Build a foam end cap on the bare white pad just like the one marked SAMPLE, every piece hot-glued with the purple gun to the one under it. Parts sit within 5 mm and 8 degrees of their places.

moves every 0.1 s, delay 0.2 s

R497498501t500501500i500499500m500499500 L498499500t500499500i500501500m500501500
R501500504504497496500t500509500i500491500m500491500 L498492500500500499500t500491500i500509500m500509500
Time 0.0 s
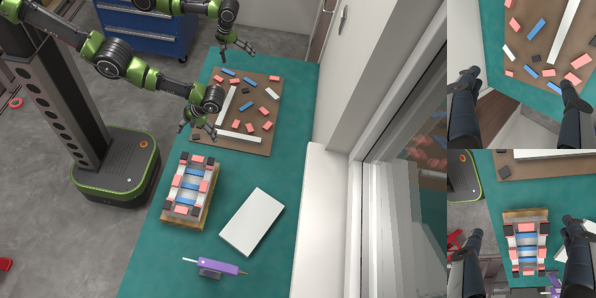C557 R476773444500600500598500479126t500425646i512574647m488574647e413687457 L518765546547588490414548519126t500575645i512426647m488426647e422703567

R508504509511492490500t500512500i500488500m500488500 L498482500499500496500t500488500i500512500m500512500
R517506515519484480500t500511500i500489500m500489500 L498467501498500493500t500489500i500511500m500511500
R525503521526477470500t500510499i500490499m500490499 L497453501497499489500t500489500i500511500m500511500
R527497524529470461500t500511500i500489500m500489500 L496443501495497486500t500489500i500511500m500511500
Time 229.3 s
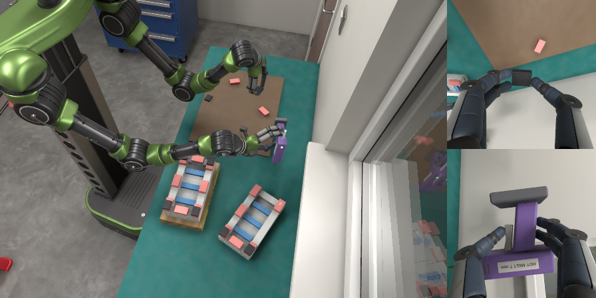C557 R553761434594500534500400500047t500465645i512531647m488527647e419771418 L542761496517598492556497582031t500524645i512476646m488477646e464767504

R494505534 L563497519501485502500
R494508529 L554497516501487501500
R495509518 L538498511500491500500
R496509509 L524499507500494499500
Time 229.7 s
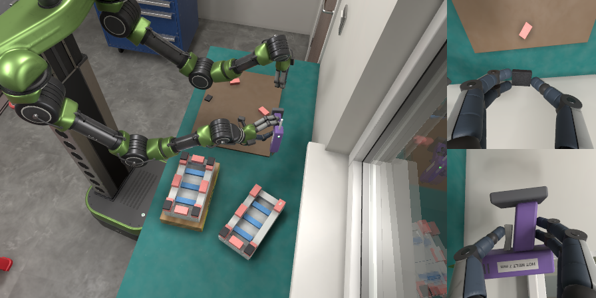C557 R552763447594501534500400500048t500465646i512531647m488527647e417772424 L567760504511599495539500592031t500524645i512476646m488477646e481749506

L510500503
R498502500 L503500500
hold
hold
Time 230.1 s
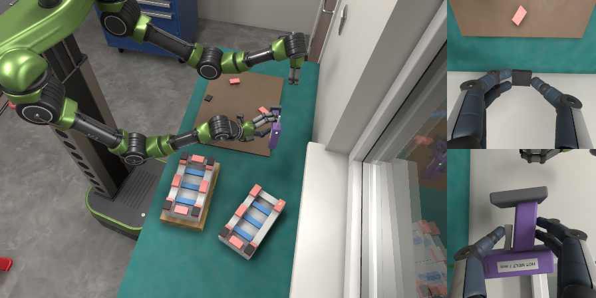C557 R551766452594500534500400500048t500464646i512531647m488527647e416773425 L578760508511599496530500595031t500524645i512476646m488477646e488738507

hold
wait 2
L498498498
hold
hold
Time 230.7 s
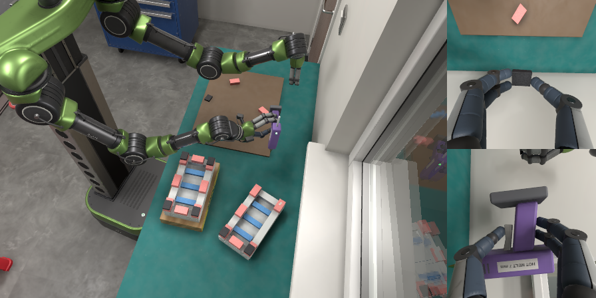C557 R551766452594500534500400500048t500464646i512531647m488527647e416773425 L579760508512599497530500595031t500524645i512476646m488477646e488738507

hold
B500499499
B501491490
B502476476
B503460461
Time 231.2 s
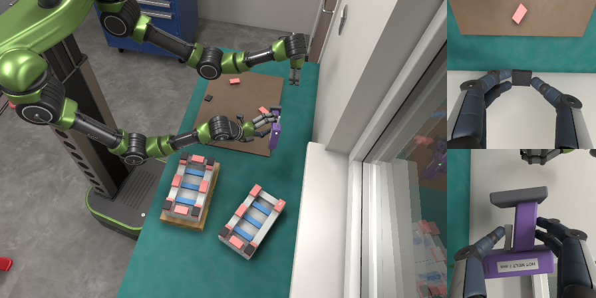C557 R551766452594500534500400500048t500464646i512531647m488527647e415773425 L579760507512599496530500595031t500524645i512476646m488477646e488738506

B503451453
B503452453
B503461461
B502476476
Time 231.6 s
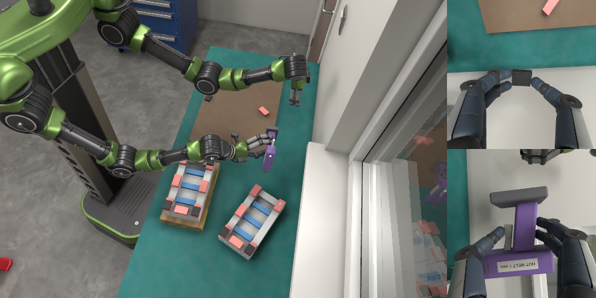C557 R543767420597501524500400500048t500464646i512531647m488527647e405773407 L576760472511599495540500592031t500524645i512476646m488477646e485738480

B502489488
B504487485
B509473472
B514459459
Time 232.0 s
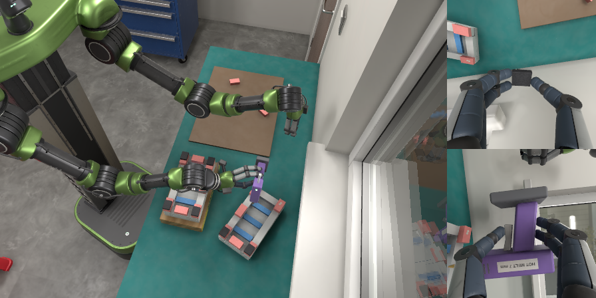C557 R532766393599500517500400500048t500464646i512531647m488527647e395773393 L569759442512599495547499588031t500524645i512476646m488477646e481738460

B516453453
B514455456
B511466468
B505484484
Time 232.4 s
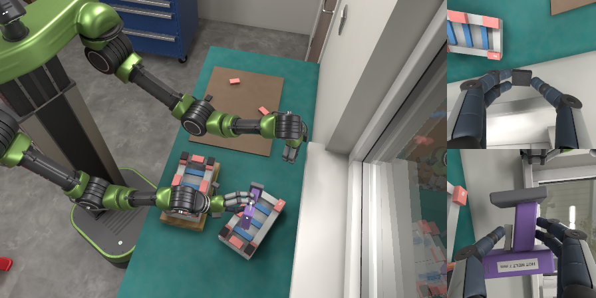C557 R522767360600500506500400500048t500464646i512531647m488527647e384773373 L564760405510599493556500583031t500524645i512476646m488477646e476738430

hold
hold
Lt500499500
hold
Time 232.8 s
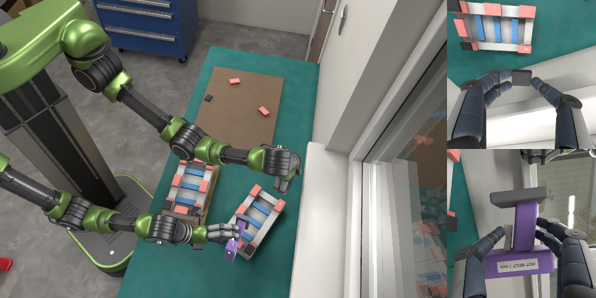C557 R512766341600500500500400500048t500464646i512531647m488527647e376773363 L557759383511599493561499579031t500524645i512476646m488477646e472739415

hold
hold
Lm500501501
hold
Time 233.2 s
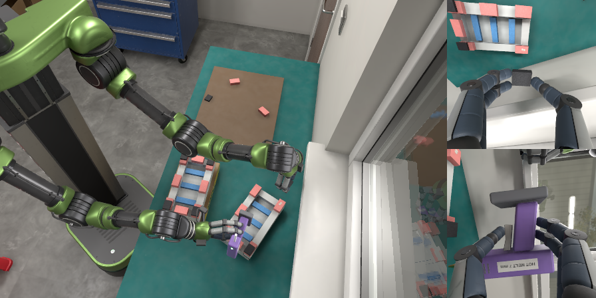C557 R513767342600500500500400500048t500464646i512531647m488527647e376773363 L558760384510599493561500579031t500524645i512476646m488477646e472738415

hold
hold
hold
L488497504i500500501m500500499
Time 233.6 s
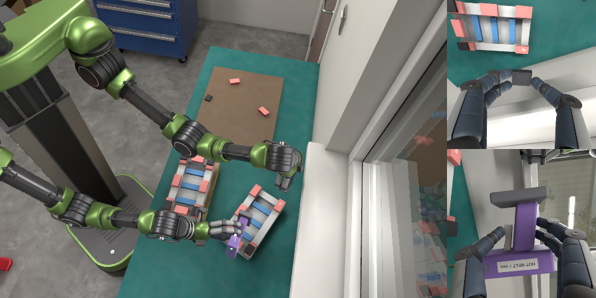C557 R513766343600500500500400500048t500464646i512531647m488527647e376773364 L558760385510599493561500579031t500524645i512476646m488477647e472738415

L479498510
L477509514
L483523512t500499500i500501499
L502540503t500500501
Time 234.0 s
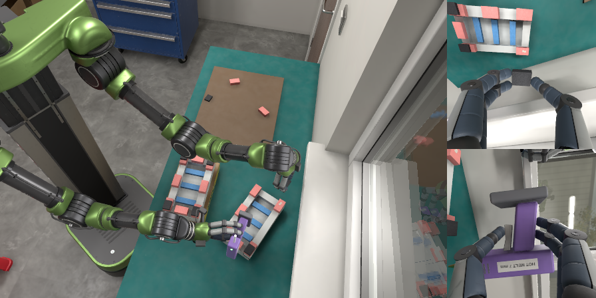C557 R513767342600500500500400500048t500464646i512531647m488527647e376773363 L555759386510599493561500579031t500524645i512476647m488477646e471741416

R499499500 L518553493t500501500
L522564490t500500499
L516569492t500499499
L507567497t500499500
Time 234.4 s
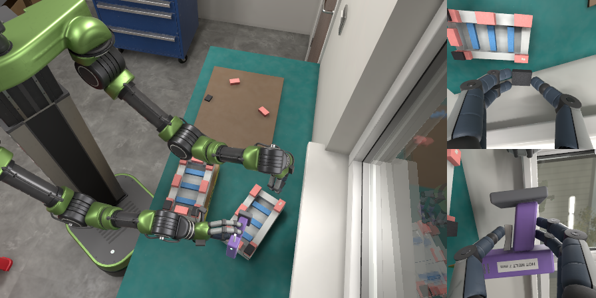C557 R513766342600500500500400500048t500464646i512531647m488527647e376773363 L554771388510599493561500579031t500525646i512476646m488477646e468747418

L502560499t500498500i500501500m500501500
L499543500i500502500m500502500
L498525500
L498509500i500501500m500501500
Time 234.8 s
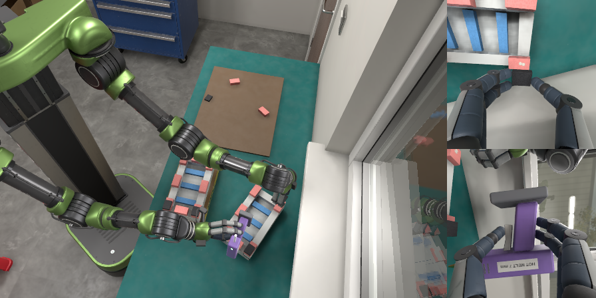C557 R513767342600500500500400500048t500464646i512531647m488527647e376773364 L559795386509599493561500579031t500524645i512476646m488477646e468748419

Lt500499500
hold
hold
hold
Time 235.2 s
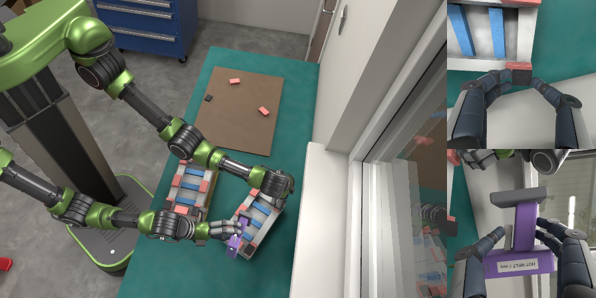C557 R513767342600500500500400500048t500464646i512531647m488527647e376773364 L559802386510599493561500579031t500524645i512476647m488477646e467749419

Lm500499500
L498498501
Lt500499500
hold
Lm500501500
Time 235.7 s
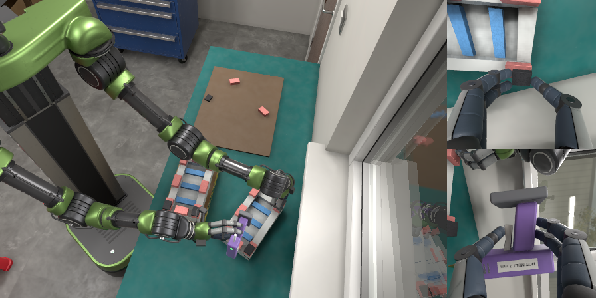C557 R513766342600500500500400500048t500464646i512531647m488527647e376773364 L559802386510599493561500579031t500524646i512476647m488476646e467749419

hold
hold
L499503500500499500500t500500499
L498506499
L498508499
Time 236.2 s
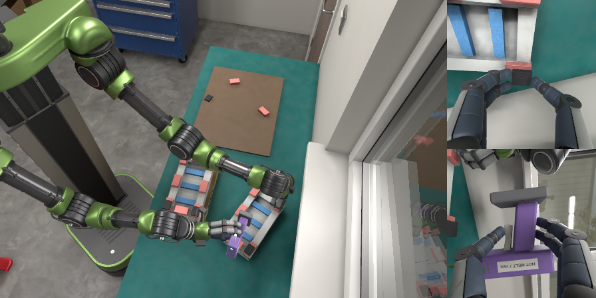C557 R513766342600500500500400500048t500464646i512531647m488527647e376773364 L559802386510599493561500579031t500524646i512476647m488477646e467749419

L498507499
L498504500t500499500
Lt500498500m500501500
Li500501500
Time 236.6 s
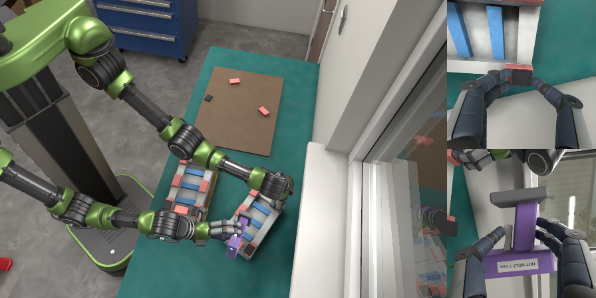C557 R513766342600500500500400500048t500464646i512531647m488527647e376773364 L559805385510599493560500580031t500525645i512476647m488477646e467749419

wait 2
Lt500499500
Lt500501500i500501500m500499500
Lt500502500i500498500m500498500
Lt500503500i500497500m500497500
Lt500504500i500495500m500496500
Lt500507500i500490500m500492500
Lt500507500i500489500
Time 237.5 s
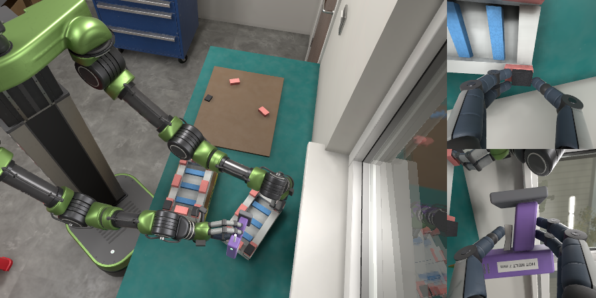C557 R513766342600500500500400500048t500464646i512531647m488527647e376773364 L559805385510599493560500580034t500526645i512476646m488475646e467749419

Li500489501
Li500492501
Li500497500m500499500
Li500502500
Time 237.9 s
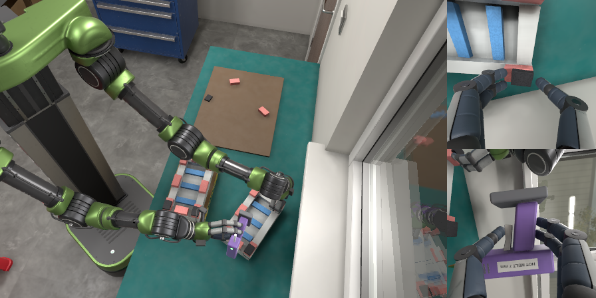C557 R513766342600500500500400500048t500464646i512531647m488527647e376773364 L559805385510599493560500580049t500533645i512467646m488468647e467749419

hold
L499495501i500503500
L499488500
L496479505
L491471514500501500500
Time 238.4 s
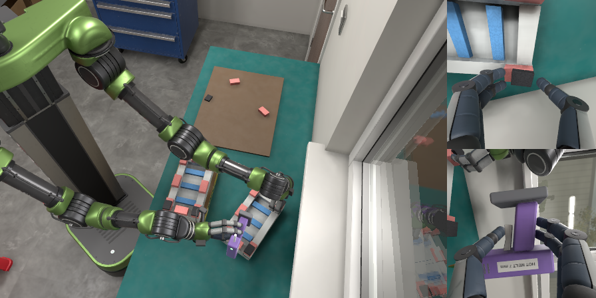C557 R513766342600500500500400500048t500464646i512531647m488527647e376773364 L559805385510599493560500580050t500534645i512466647m488467647e467749419

L482473531501502500500
L473480548501504501500
L466489562502504501500
L463494569502504501500
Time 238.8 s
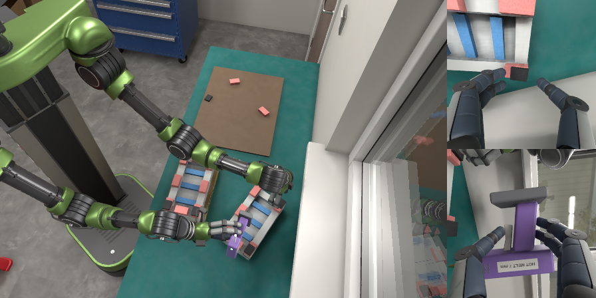C557 R513767342600500500500400500048t500464646i512531647m488527647e376773364 L557797390510599493561500579050t500534645i512466647m488467647e465754422

L461497572503503501500
L461498573503503501500
L460499573503502502500
L460499573
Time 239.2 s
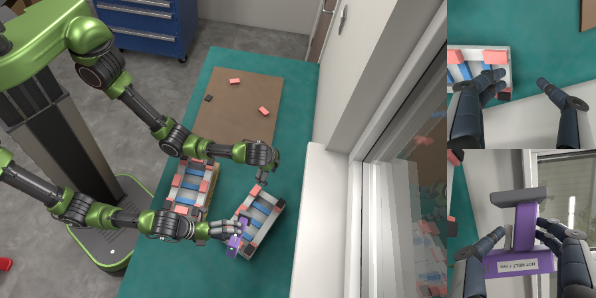C557 R513766342600500500500400500048t500464646i512531647m488527647e376773364 L545794412509599494565498576050t500534645i512467647m488467647e454769435

L461500573502501502500
L461500572502500502500
R500494505 L461501572502499502500
R503488514500499500500 L461501572502498502500
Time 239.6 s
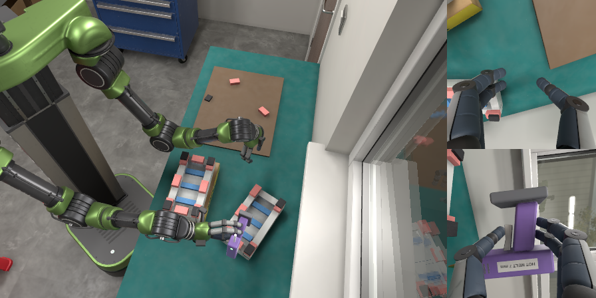C557 R513766342600500500500400500048t500464646i512531647m488527647e377773363 L531794438508600496566498575050t500534645i512467647m488467647e441779447

R509484530500498500500 L461501572502497502500
R516485547500497500500 L461501572502496502500
R521489561500497500500 L461502571502495502500
R523493568500496500500 L461503571501494502500
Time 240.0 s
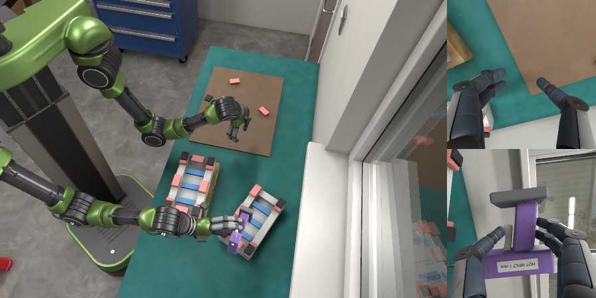C557 R514764347600500501500400500048t500464646i512531647m488527647e378772365 L518795464506600498565498576050t500534645i512467647m488467647e430784456

R524496569500496499500 L462504571501493502500
R524498569500496499500 L462505571501493502500
R523499569500497500500 L461506571501493502500
R523500570500497500500 L461507571501493502500
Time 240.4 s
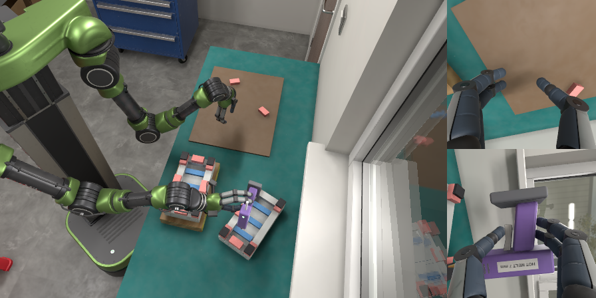C557 R523761369600500506500400500048t500464646i512531647m488527647e384768373 L505796489504600499560499580050t500534645i512467647m488467647e421787462

R523501570500497500500 L462511570501492501500
R523504570500497500500 L462517569500492501500
R521511564 L467527560500494501500
R517520553500498500500 L475539544501496501500
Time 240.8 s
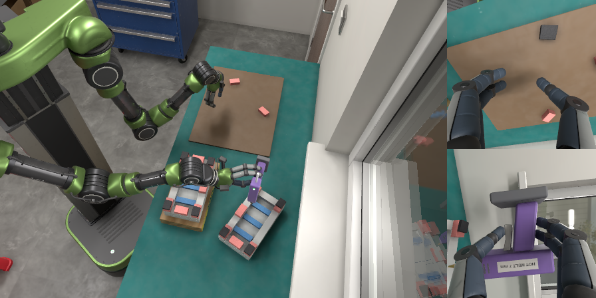C557 R532762394600500509500400500048t500464646i512531647m488527647e392761382 L491799514501600499553500585050t500534645i512467647m488467647e416788466

R511524536 L485540525501498501500
R504520518 L493530510
R500511506 L497516503
R498504500 L499506500
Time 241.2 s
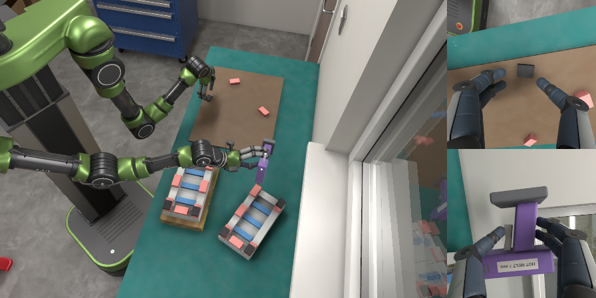C557 R539768414599500511500400500048t500464646i512531647m488527647e398752391 L482811532500600499547501588050t500534645i512467647m488467647e412788467

hold
hold
hold
hold
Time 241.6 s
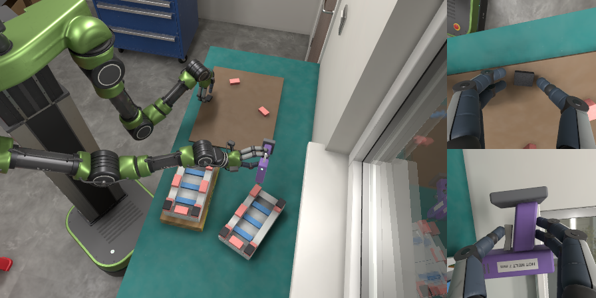C557 R540771416599500512500400500048t500464646i512531647m488527647e399751392 L482815533500600499547501588050t500534645i512467647m488467647e410788466

hold
L499499499
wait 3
L502504501
L504508501
L504510501
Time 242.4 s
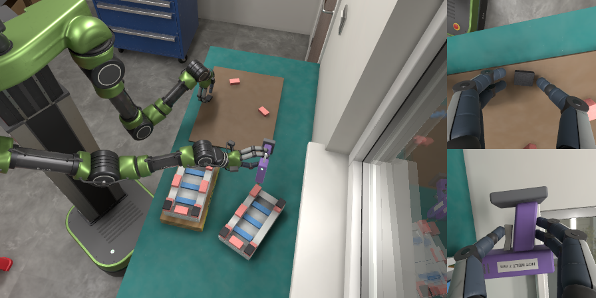C557 R540771416599500512500400500048t500464646i512531647m488527647e399751392 L482815532500600500547500588050t500534645i512467647m488467647e410788466

L502508500
hold
hold
hold
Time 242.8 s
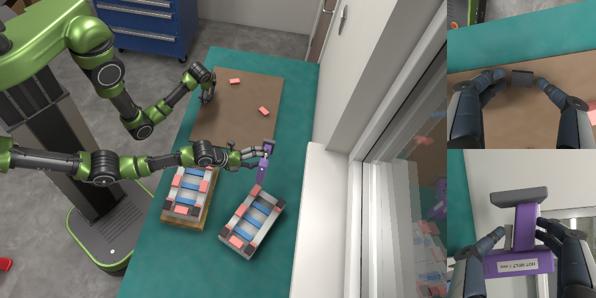C557 R540771416599500512500400500048t500464646i512531647m488527647e399751392 L484818533500600500547500588050t500534645i512467646m488467647e411788466

hold
R499504500t500509498i500496499m500496499 L498501500t500495500i500505500m500505500
R499508500499501500500t500513497i500493498m500493498 L498501500501500499500
R499510499t500514497i500492498m500492498
R499508500 Lt500495500i500505500m500505500
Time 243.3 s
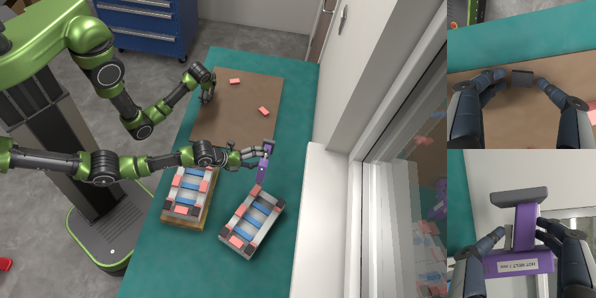C557 R540771416599500512500400500047t500465646i512531647m488527647e399751392 L484818533500600500547500588049t500534645i512467646m488468646e411788466

R497504498t500511498 L499502501500500500500t500496500m500505500
R496502497t500510498m500493498 Lt500496500i500505500m500505500
R495499495
R495498495 Li500505500
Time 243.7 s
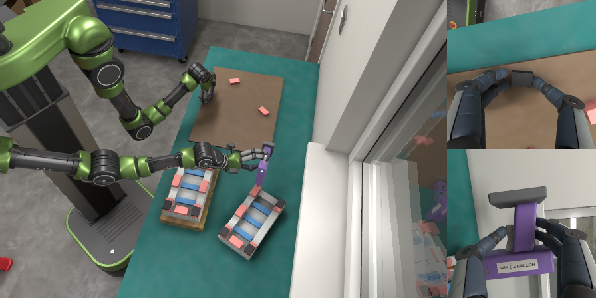C557 R540775415599500511500400500042t500468645i512529646m488526646e399750392 L483818533500600500547500588039t500527645i512470646m488473646e410788466

R496498496 Li500501500m500501500
Lt500495499i500502499m500504499
Lt500491498i500505499m500507499
Lt500491497m500508498
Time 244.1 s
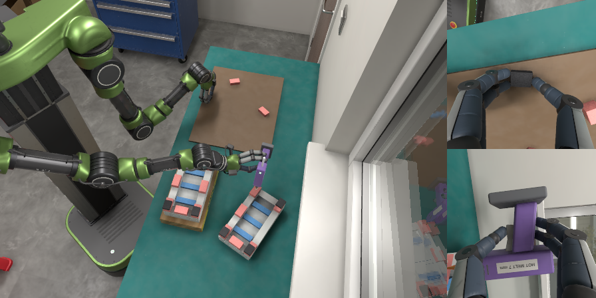C557 R538775414599500511500400501042t500468645i512529646m488525646e398753391 L484818533500600500547500588035t500526645i512473646m488474646e411788466

Lt500492498i500506499m500508498
L498500500t500495499i500505499m500507499
Rt500507499i500496499m500495499 L498494500t500497500i500504500m500505500
R498498500t500506499i500497499m500496499 L499485498t500498500i500502500
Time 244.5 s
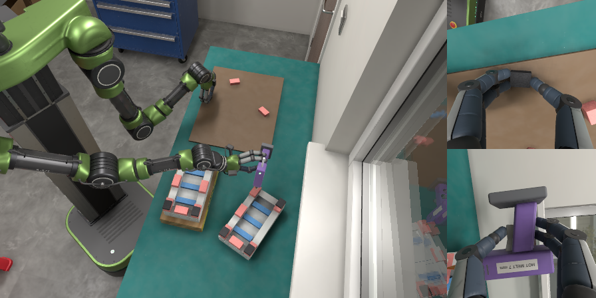C557 R538775414599500511500400500042t500468645i512529646m488525646e398753391 L484819533500600500547500588030t500522644i512474646m488475646e411788466

R498494500t500505500i500498500m500497500 L504471487t500499500m500503500
R498488499t500505499m500497500 L510460472500501500500i500500499m500502499
R497479498t500505499i500498500m500497500 L517464453500503500500t500501500i500499500m500501499
R497472494m500497499 L522474440500504500500
